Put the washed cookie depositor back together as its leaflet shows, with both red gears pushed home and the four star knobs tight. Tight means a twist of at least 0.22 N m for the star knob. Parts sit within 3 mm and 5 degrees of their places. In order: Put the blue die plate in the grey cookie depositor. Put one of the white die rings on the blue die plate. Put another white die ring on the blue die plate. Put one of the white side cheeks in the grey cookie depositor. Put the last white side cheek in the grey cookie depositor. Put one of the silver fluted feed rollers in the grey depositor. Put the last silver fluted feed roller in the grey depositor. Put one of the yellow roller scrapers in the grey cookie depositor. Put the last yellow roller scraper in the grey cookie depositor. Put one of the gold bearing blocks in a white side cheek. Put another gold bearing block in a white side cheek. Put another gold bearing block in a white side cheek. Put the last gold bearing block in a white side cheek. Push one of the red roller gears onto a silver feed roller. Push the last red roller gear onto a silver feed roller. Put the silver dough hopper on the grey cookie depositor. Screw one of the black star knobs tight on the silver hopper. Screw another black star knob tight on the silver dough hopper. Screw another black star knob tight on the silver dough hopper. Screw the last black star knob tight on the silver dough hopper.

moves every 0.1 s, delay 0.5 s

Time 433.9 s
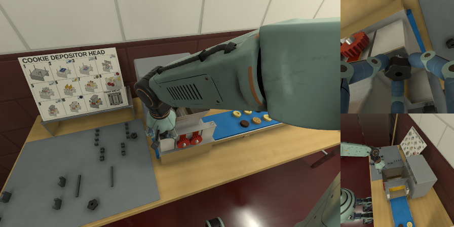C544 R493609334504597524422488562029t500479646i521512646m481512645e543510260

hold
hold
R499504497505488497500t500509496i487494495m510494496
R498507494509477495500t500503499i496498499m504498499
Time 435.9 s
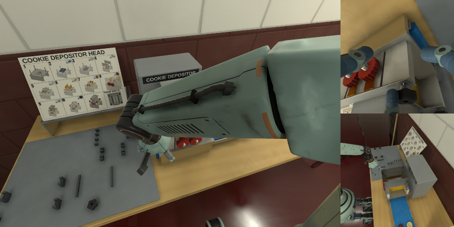C544 R490612320512594532433484572068t500458647i536521646m459515644e545509258

R510502512m489509503
R513501508m488505502
R515500502m487501502
R515500496m489497501
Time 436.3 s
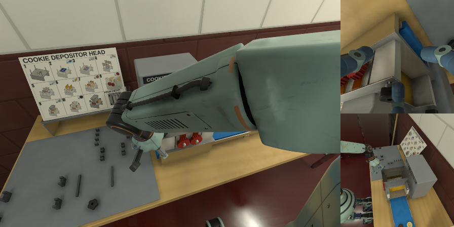C544 R486612324512594533432484572060t500458647i536521646m475519643e541510261

R512500491m492493501
R508499487m497490500
R502499485m502487500
R497499485m508487500
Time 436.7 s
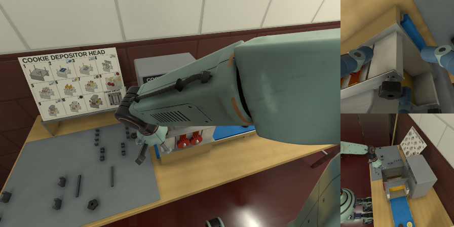C544 R489613328512594532431484571069t500458647i536521646m469532646e541510261

R490499488m512486499
R486500492m516489499
R484500499m517492498
R485500505m514498499
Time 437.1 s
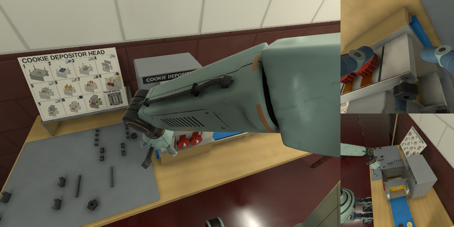C544 R493613324512594532432484571078t500458647i536521646m451532647e544509258

R488501511m510504500
R493502515m505509501
R500503516m499514503
R505504516m493518505
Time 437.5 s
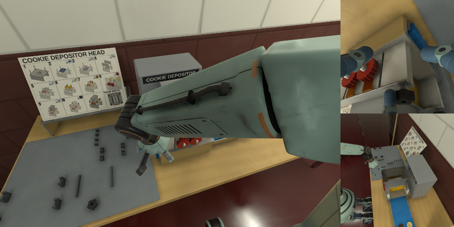C544 R490613320512594532432484572070t500458647i536521646m455512646e544509258

R511505513m484520507
R516505510m477521507
R518504503m470514506
R517502495m472504503
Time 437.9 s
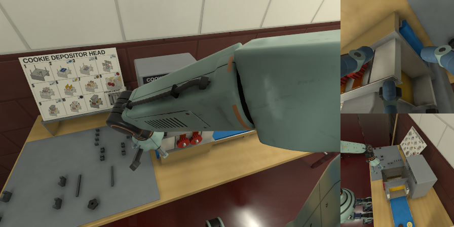C544 R486612324512594533432484572056t500458647i536521646m475503641e541510262

R512500488m481496501
R505500486m491493500
R498500487m500495500
R493500488m505491500
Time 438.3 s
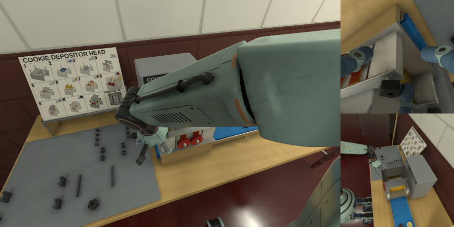C544 R490612328512594533431484571067t500458647i536521646m474533645e542510261

R489500491m512491500
R485500495m518492500
R484500502m523495500
R484500508m526500499
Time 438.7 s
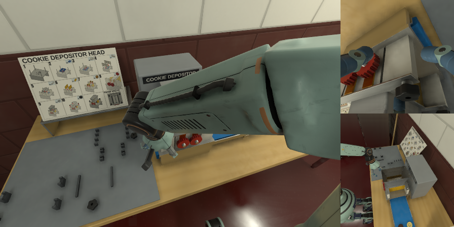C544 R493613323512594532432484571081t500458647i536521646m447533647e545509258

R487501512m525507500
R492503516m523514501
R498504517m516521503
R504506516m506526505
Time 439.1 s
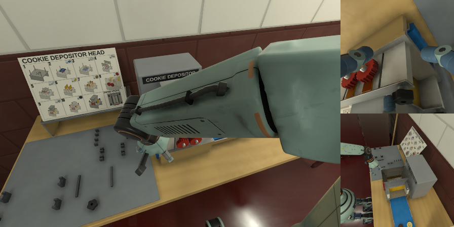C544 R489613321512594532433484572078t500458647i536521646m443516646e543509259

R511507512m493525507
R516506507m483520507
R516503499m479512505
R514502492m480504503
